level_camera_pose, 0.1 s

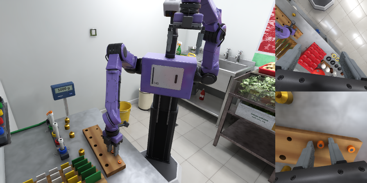R -101 664 626, 0 100 0, 81 0 -59, 36. L 176 123 623, 0 100 0, 96 0 -28, 94. Base. Camera 704, 2 44 90, 100 -4 0
R475666406500600500581500441036 L544531406500600500596500472094 B500500500

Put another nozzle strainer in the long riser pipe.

R475666406500600500581500441014
